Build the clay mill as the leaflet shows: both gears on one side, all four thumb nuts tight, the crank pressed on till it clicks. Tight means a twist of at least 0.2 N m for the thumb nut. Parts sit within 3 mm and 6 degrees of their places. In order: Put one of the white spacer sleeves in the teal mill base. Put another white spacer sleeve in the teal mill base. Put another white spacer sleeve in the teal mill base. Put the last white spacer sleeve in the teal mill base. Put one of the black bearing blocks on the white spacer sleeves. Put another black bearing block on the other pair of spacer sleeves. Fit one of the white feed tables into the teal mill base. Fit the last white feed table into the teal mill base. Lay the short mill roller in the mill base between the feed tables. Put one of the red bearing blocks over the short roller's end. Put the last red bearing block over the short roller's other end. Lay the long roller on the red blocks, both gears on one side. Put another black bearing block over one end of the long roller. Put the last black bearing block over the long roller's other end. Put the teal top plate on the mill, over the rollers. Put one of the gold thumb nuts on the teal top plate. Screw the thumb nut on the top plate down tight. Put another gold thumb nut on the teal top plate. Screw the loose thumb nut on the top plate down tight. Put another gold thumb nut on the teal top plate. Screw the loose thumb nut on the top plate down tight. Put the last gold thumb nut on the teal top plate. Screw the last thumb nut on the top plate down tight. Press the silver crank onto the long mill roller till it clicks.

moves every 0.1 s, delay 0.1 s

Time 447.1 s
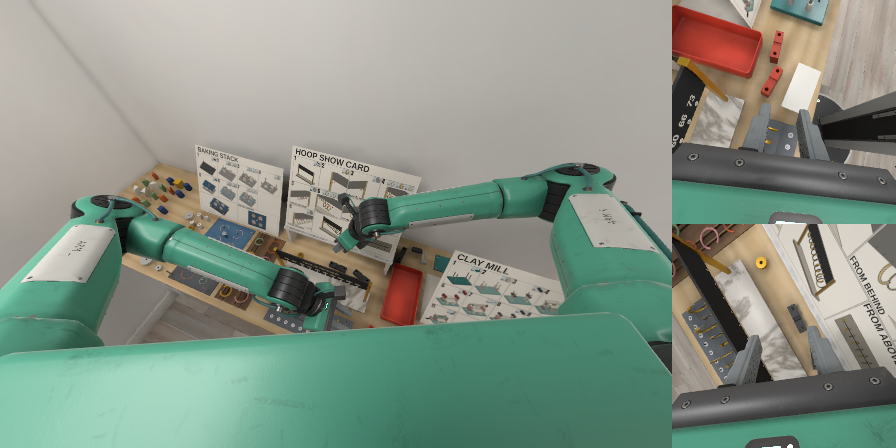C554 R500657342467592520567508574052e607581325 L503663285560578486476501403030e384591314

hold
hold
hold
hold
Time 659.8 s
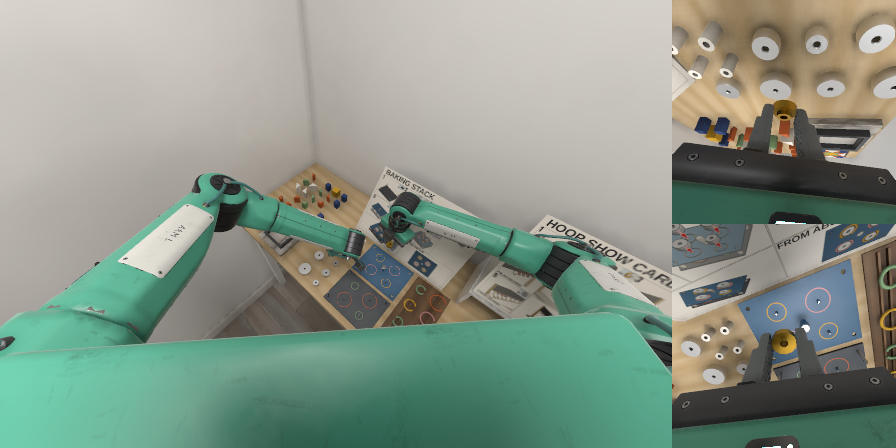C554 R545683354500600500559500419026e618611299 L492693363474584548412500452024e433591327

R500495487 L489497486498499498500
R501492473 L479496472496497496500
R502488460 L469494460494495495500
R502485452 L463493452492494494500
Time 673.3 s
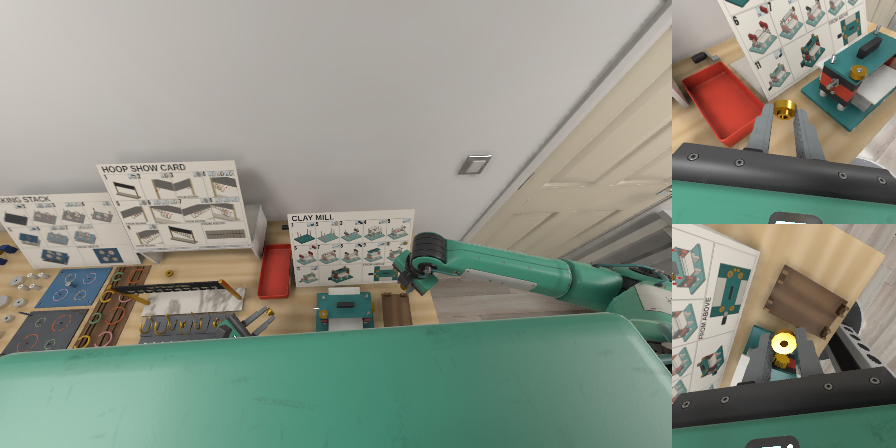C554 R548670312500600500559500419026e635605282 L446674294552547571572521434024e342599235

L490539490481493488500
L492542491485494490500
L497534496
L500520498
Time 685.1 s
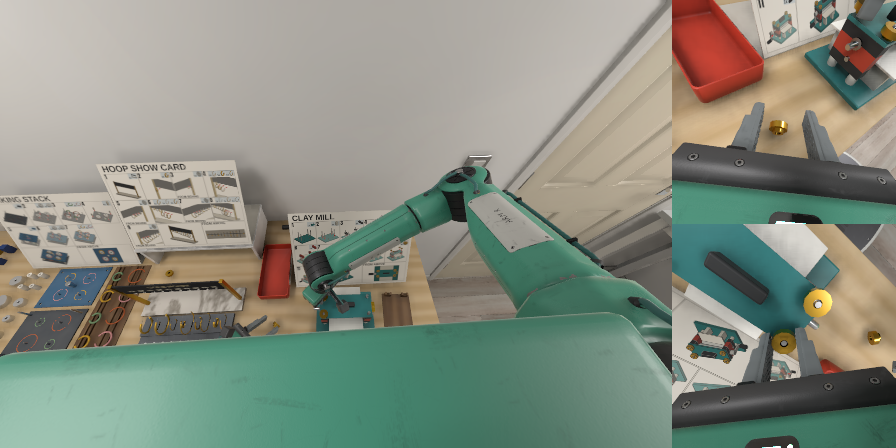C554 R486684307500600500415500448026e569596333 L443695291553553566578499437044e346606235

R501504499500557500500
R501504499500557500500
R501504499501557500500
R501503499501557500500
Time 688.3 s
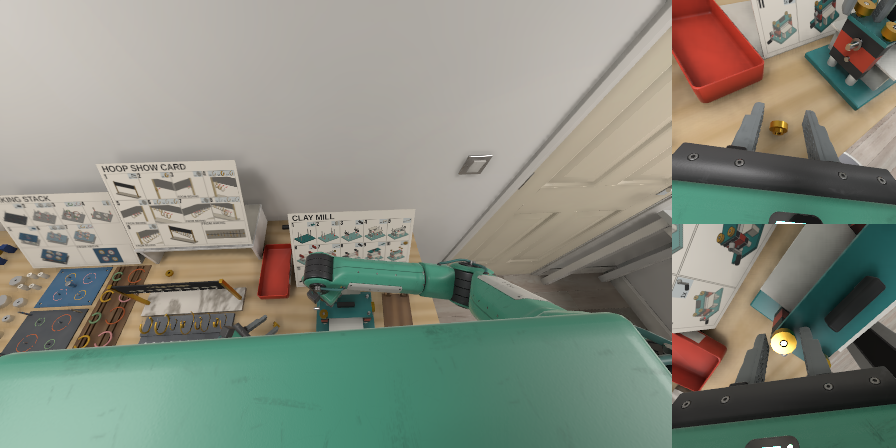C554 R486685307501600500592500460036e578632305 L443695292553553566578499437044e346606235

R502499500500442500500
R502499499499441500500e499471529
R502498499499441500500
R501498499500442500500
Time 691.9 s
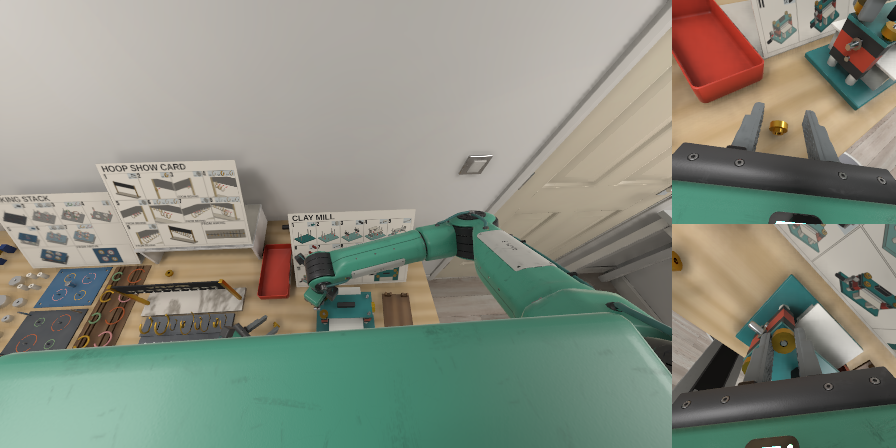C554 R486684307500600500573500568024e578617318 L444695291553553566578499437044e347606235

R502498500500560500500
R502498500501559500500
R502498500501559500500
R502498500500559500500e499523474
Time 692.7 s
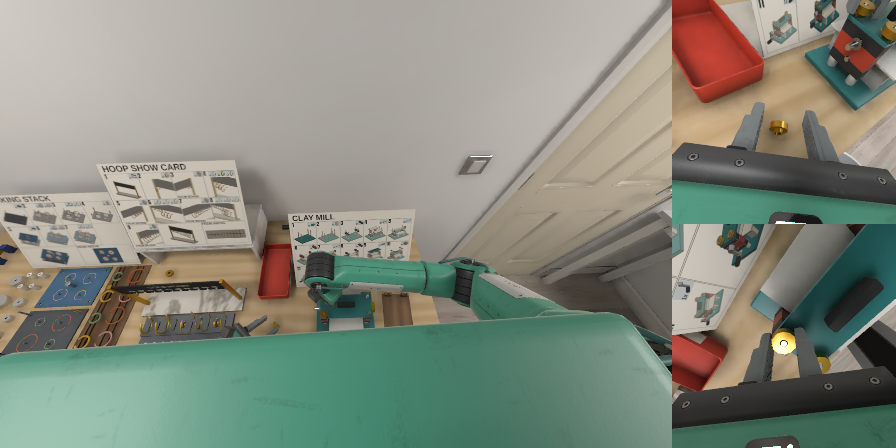C554 R486685307500600500573500432024e579635300 L444695291553553566578499437044e347606235

hold
R502498500500500500514
R502498500500500500512
hold
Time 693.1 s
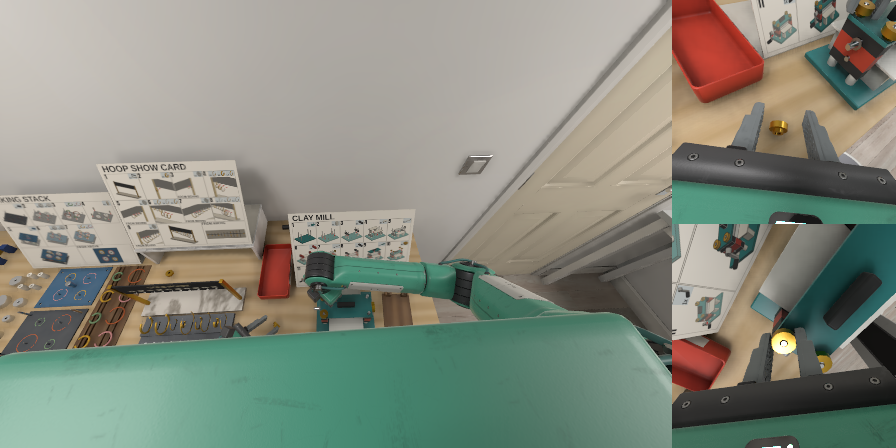C554 R486684308500600500572500431037e579635300 L443695291553553566578499437044e347606235

hold
R501499498500487500500
R501499498500464500500
R501500499500448500500
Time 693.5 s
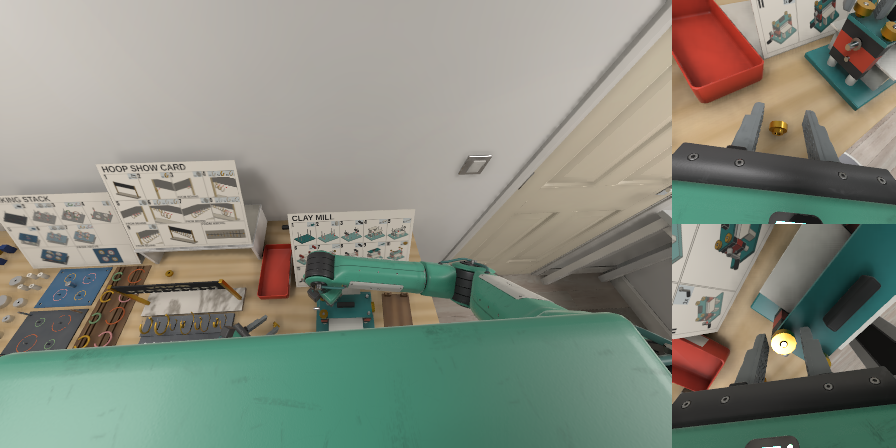C554 R486684307500600500587500450036e579632304 L443695292553553566578499437044e347606235

R501500500500442500500
R501499499500442500500
R502498499500442500500
R501499499500442500500e496471526
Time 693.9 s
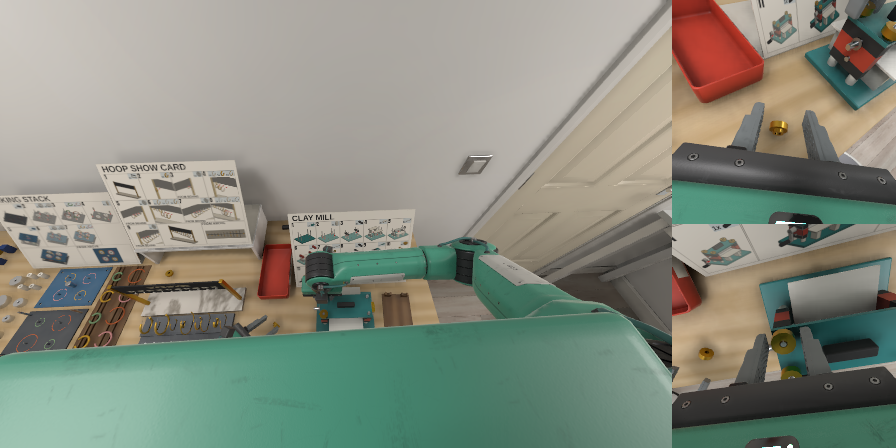C554 R486684307501600501595499532036e578622315 L443695291553553566578499437044e347606235

R501499499499442500500
R501499499499442500500
R501499499499442500500
R501499499500442500500
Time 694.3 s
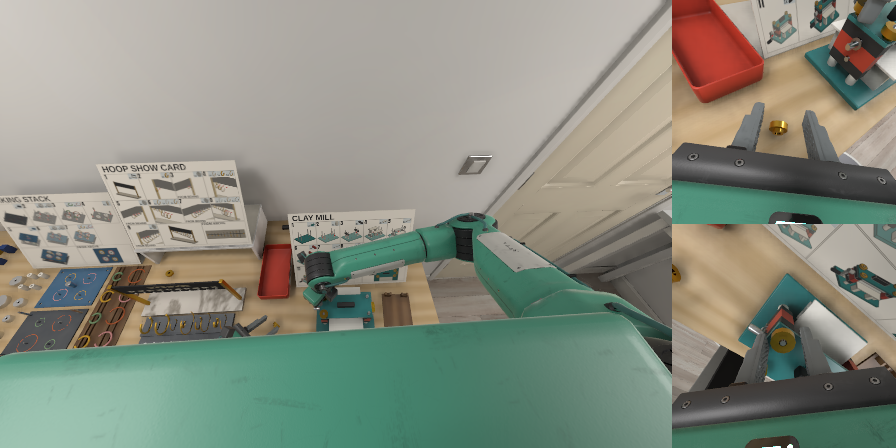C554 R486685307501600500547499588036e575610324 L443695291553553566578499437044e347606235

R501499499500442500500
R502499499499442500500e489471518
R502499499499442500500
R501499499499442500500
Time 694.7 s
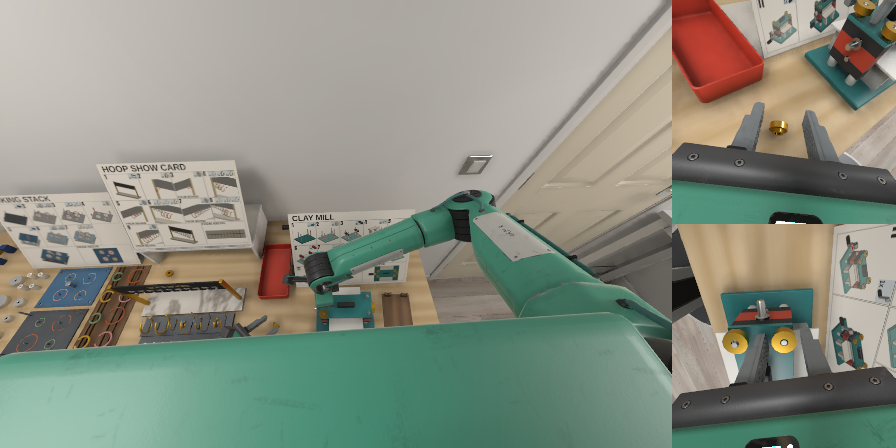C554 R486684307500600500464500593036e571598332 L443695291553553566578499437044e347606235

R501499499500442500500
R501498499500442500500e483470513
R501498499499442500500
R501499500499442500500
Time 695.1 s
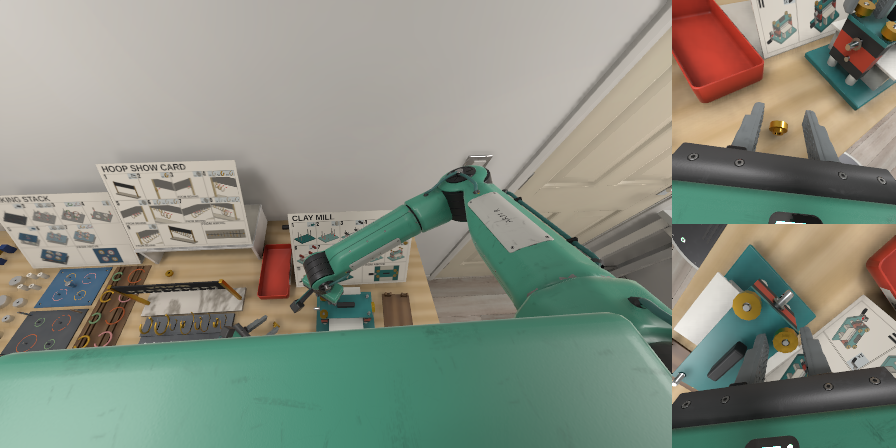C554 R486684307500600500403500524036e564586337 L443695291553553566578499437044e347606235

R501500500500442500500
R501499499500442500500
R501499499500442500500
R502499499500454500464e489485503
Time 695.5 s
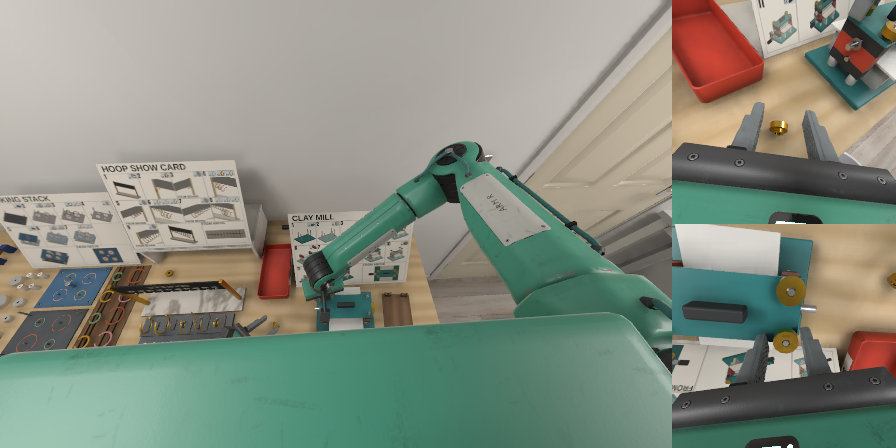C554 R486684307500600500412500452036e556576339 L443695291553553566578499437044e347606235

R501499499500477499500
hold
R502499500500500500500
R502499500500513500500
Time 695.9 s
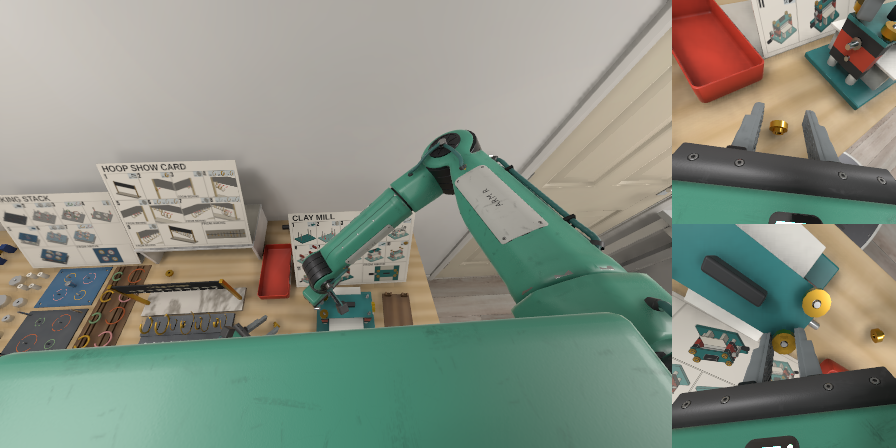C554 R486684307500600500432500427024e555575340 L444695291553553566578499437044e347606235

R502499500500536500500
R502499500500553500500
R502499500500559500500
R502499500501559500500
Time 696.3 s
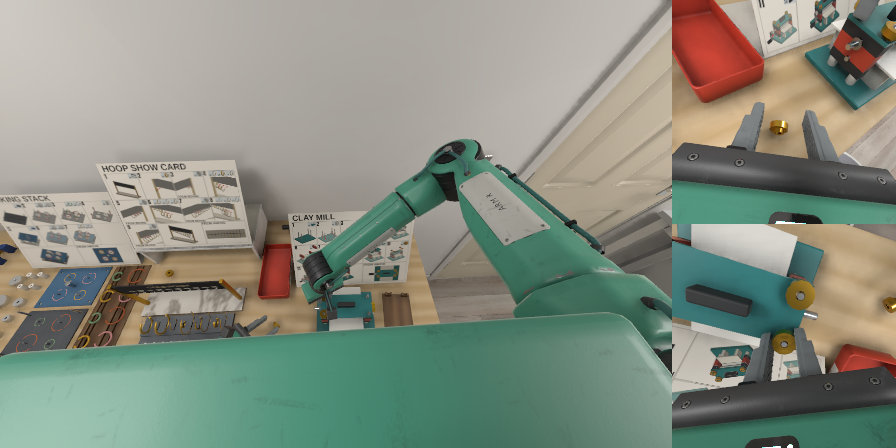C554 R486684307500600500404500473024e562583338 L444695291553553566578499437044e347606235

R502499500501559500500
R503499500501559500500
R503499500501560500500
R503499500501560500500
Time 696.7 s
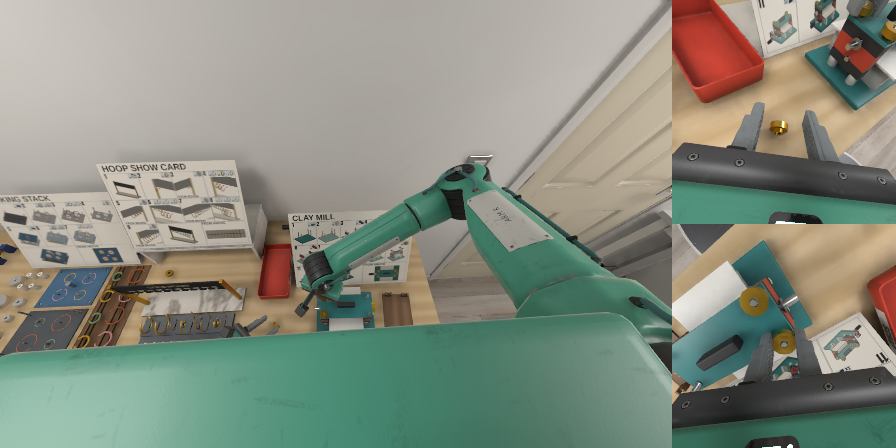C554 R486684307500600500416500554024e569595333 L444695291553553566578499437044e347606235

R503499500501559500500
R503499500501559500500
R503499499501560500500
R503499499501560500500
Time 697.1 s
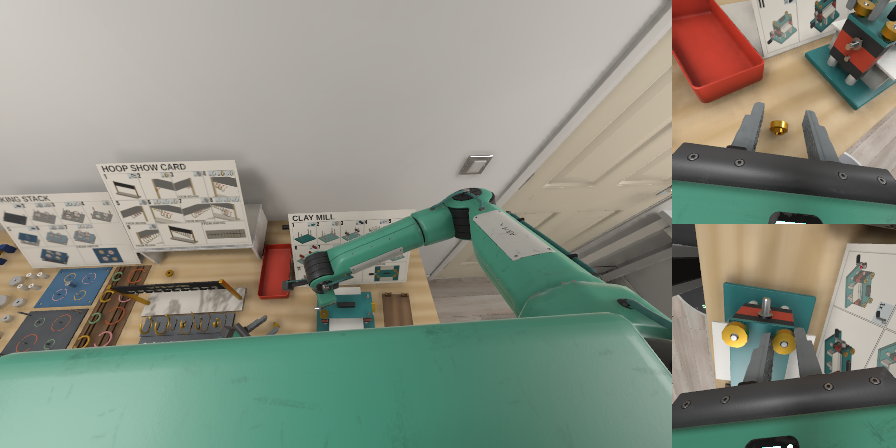C554 R486684307500600500486500599024e575607327 L444695291553553566578499437044e347606235

R503499499500560500500
R503499499500559500500
R503499498500559500500
R503499498500559500500e505524479
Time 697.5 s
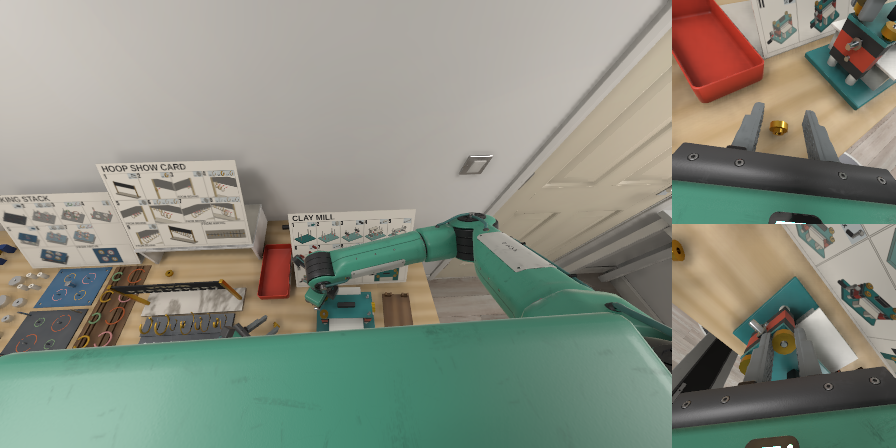C554 R486684307500600500566500575024e578618318 L444695291553553566578499437044e347606235

R503499498500560500500
R502498498500559500500
R502498498500559500500
R502498498500560500500
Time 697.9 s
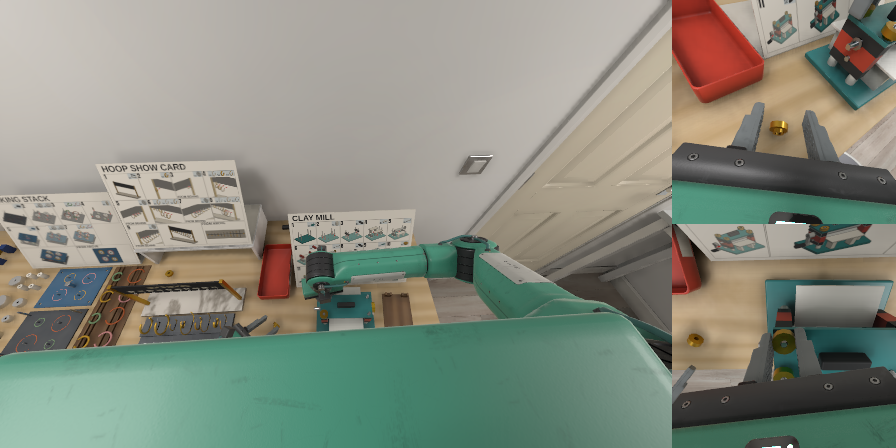C554 R486684307500600500600500499024e580629307 L444695291553553566578499437044e347606234

R501498498500560500500
R501498498500546500500e497515483
R501498498500524500500
hold
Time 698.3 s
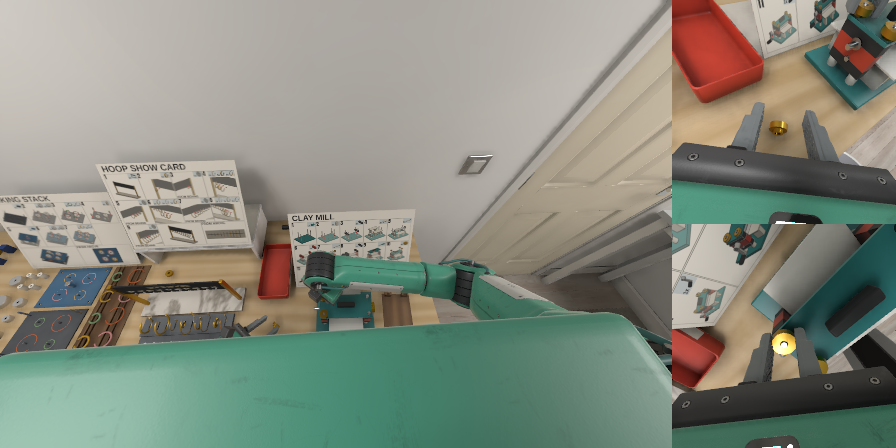C554 R486684308500600500575500433024e579635300 L443695291553553566578499437044e346606235

hold
hold
R501498498500500500515
R501498498500500500512
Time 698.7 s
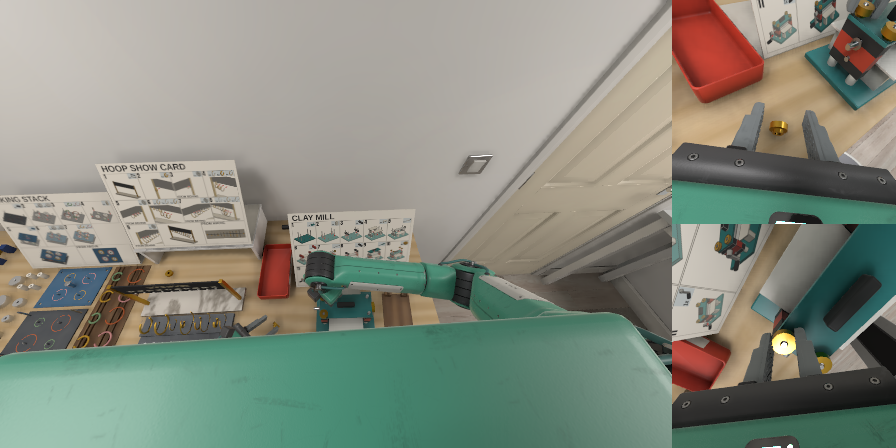C554 R486684307500600500573500432038e579636300 L443695291553553566578499437044e346606235

hold
hold
R501500500500488500500
R501500500500465500500
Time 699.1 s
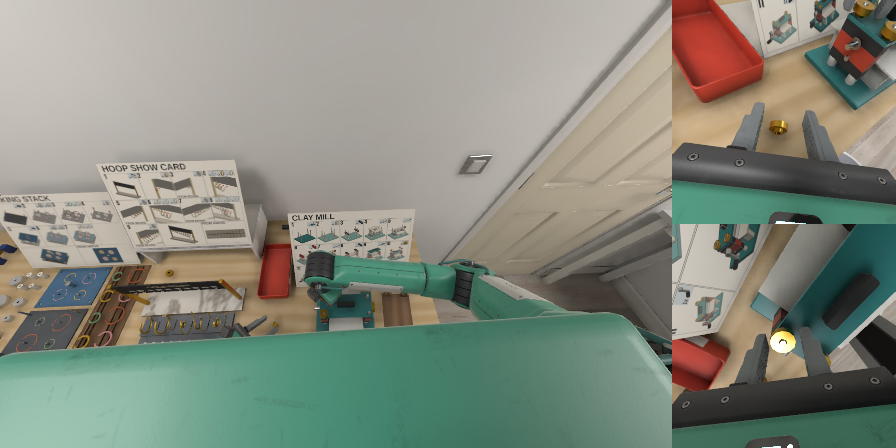C554 R486684308500600500577500436036e579635301 L443695291553553566578499437044e346606235

R501499500500448500500
R502499499500442500500
R502499498500442500500e500471529
R501499499500442500500
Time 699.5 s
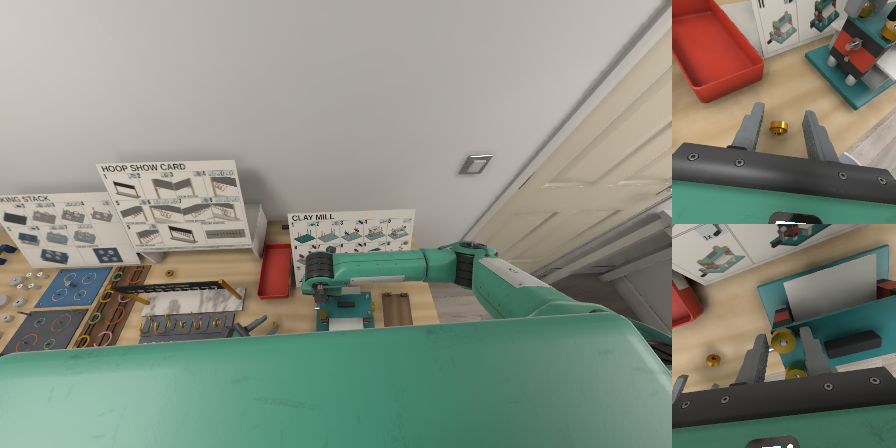C554 R486684307501600501599499512036e579624312 L443695291553553566578499437044e346606235

R501499499499442500500
R501499499499442500500
R501499499499442500500
R501499499500442500500
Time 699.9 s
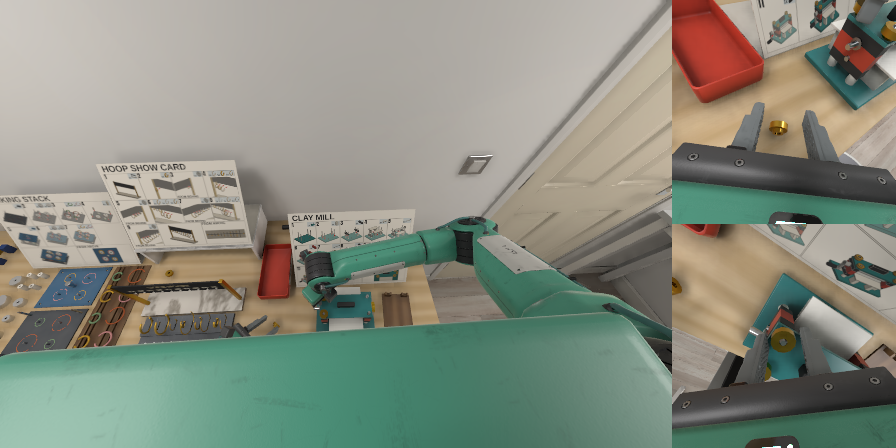C554 R486684307501600500547499588036e576613322 L443695291553553566578499437044e346606235

R501499499500442501500
R501498499499442500500e490471519
R501499499499442500500
R501499500500442500500
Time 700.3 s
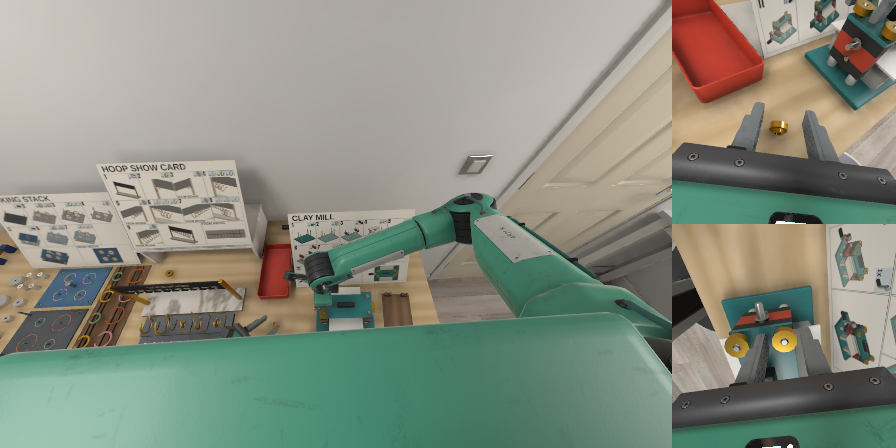C554 R486684307500600500465500594036e572602330 L443695291553553566578499437044e347606235

R501499499500442500500
R502499499499442500500e484471514
R501499499499442500500
R501499500500442500500
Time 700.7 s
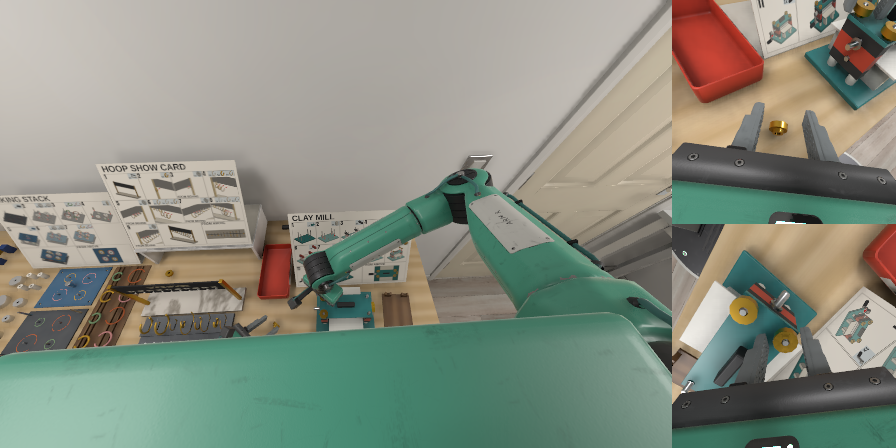C554 R486684307500600500406500534036e566590336 L443695291553553566578499437044e347606235

R501499499500442500500
R502499499500442500500
R501499499500442500500
R501499499500442499500e476472506
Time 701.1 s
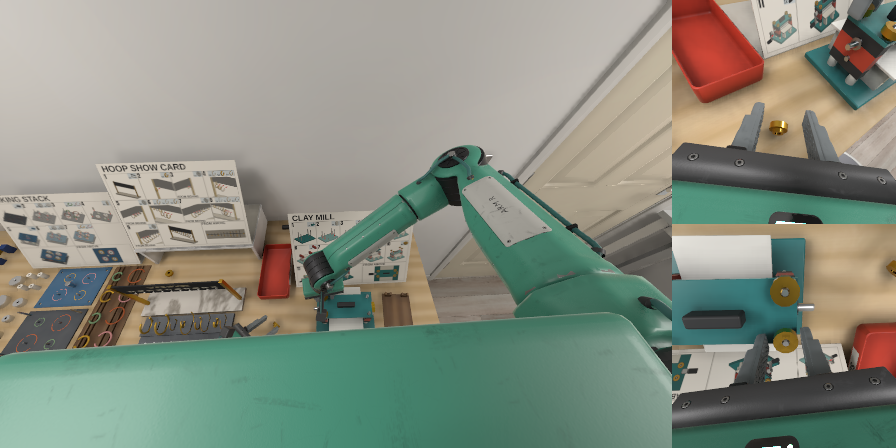C554 R486684307500600500412500452036e559579339 L443695291553553566578499437044e346606235

R501499499500454499464
R501499499500477500500
hold
hold
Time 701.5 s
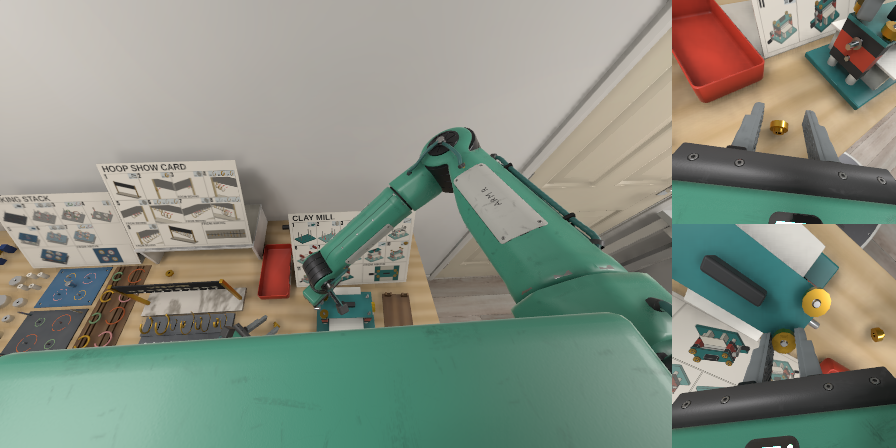C554 R486684307500600500432500427024e554573340 L444695291553553566578499437044e347606235

R502499500500513500500
R502499500500536500500
R502499500500553500500
R502499500500559500500
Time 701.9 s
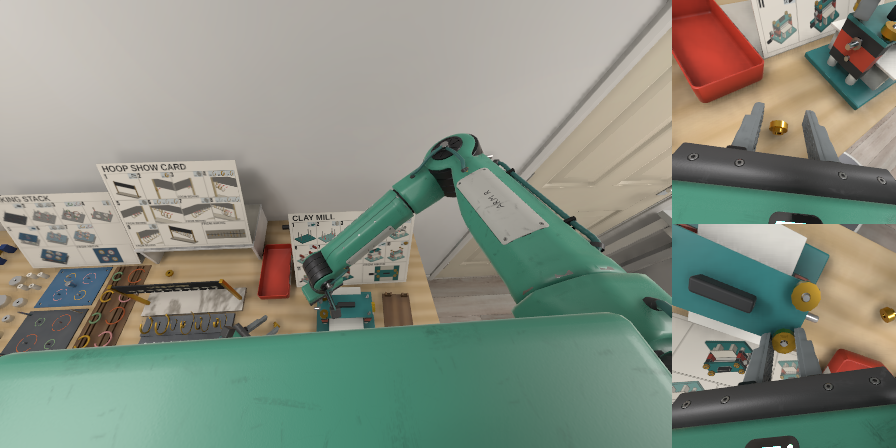C554 R486684307500600500404500472024e559579339 L444695291553553566578499437044e347606235

R502499500500560500500
R502499500500560500500
R503499500500559500500
R503499500501559500500
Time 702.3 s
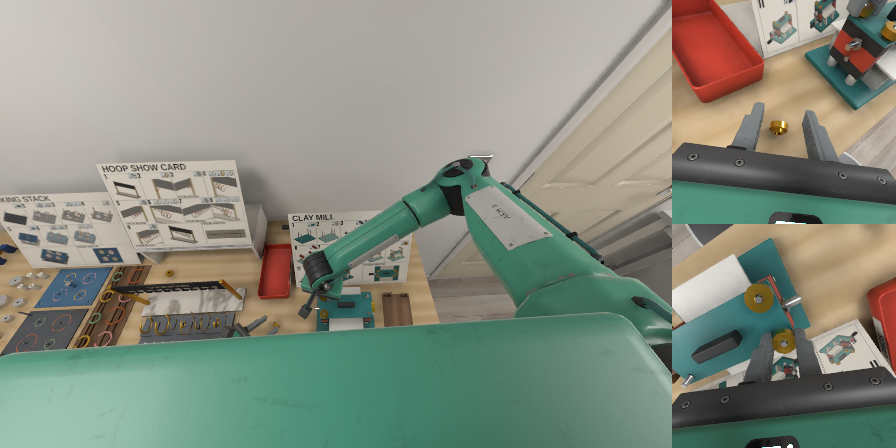C554 R486684307500600500416500554024e567591335 L444695291553553566578499437044e347606235

R503499500501560500500e515524489
R503499499501560500500
R503499499501560500500
R503499499501560500500
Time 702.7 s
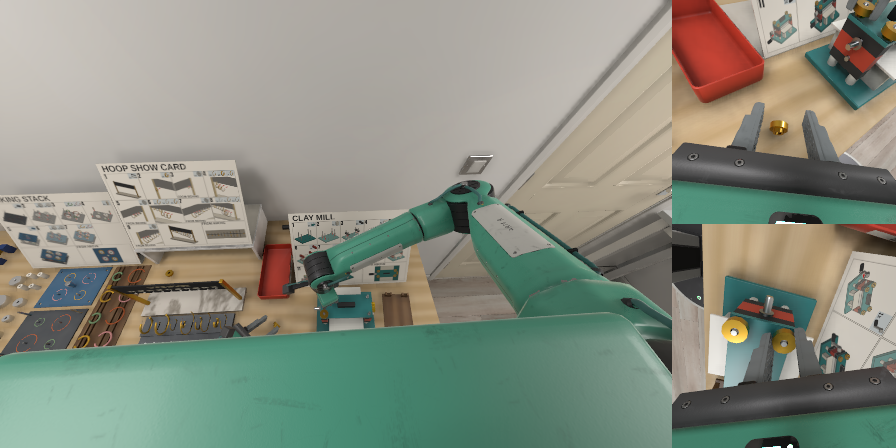C554 R486684307500600500476500597024e573601330 L444695291553553566578499437044e347606235

R503499499501559500500
R503499499500559500500
R503499499500560500500
R503499499500560500500
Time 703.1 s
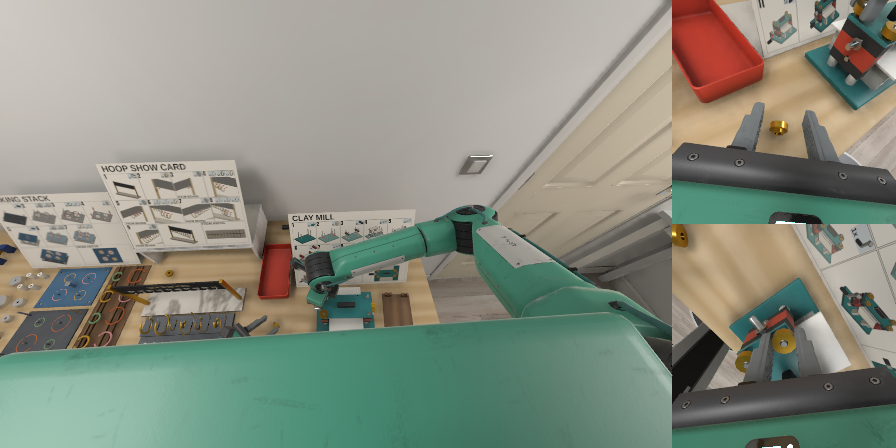C554 R486684307500600500566500575024e577613322 L444695291553553566578499437044e347606235

R502499498500560500500
R502498498500560500500
R502498498500560500500
R502498498500560500500e502524476
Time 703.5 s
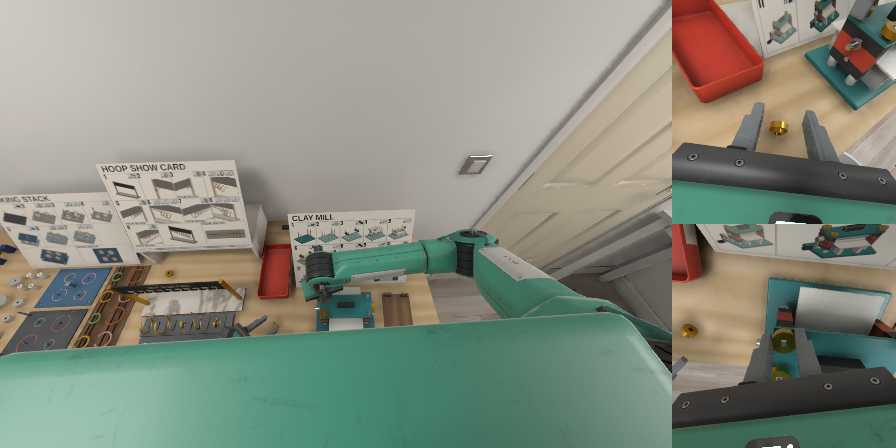C554 R486684307500600500600500510024e579625311 L443695291553553566578499437044e347606234

R502498498500559500500
R501498498500559500500
R501498498500547500500
R501498498500524500500
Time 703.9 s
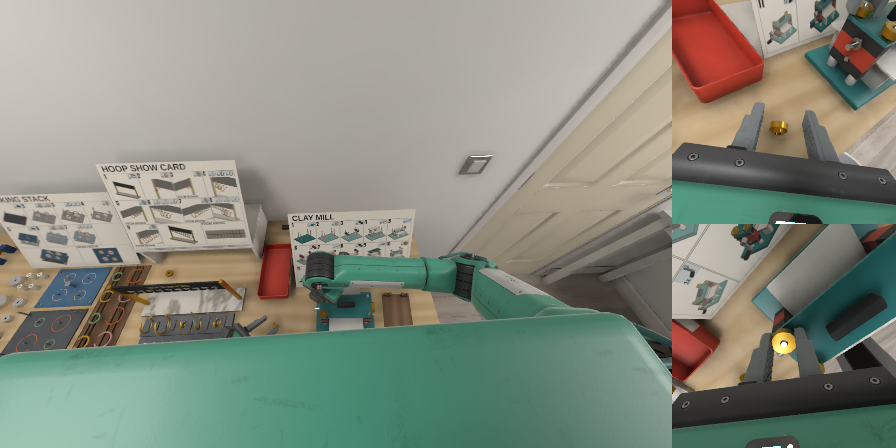C554 R486684307500600500577500436024e579634301 L443695291553553566578499437044e346606235

R501498498500508500500
hold
hold
R501498498500500500515
R501498498500500500512
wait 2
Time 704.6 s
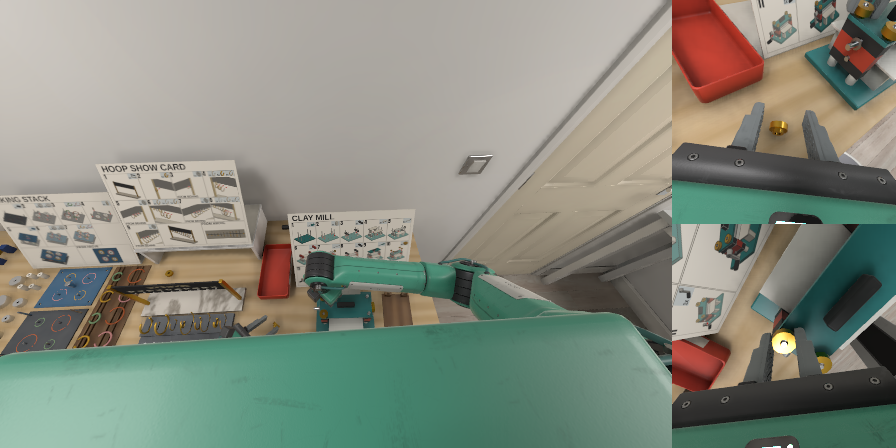C554 R486684307500600500573500432024e578635300 L443695291553553566578499437044e346606235

hold
hold
R502499500500489500500
R502500500500468500500
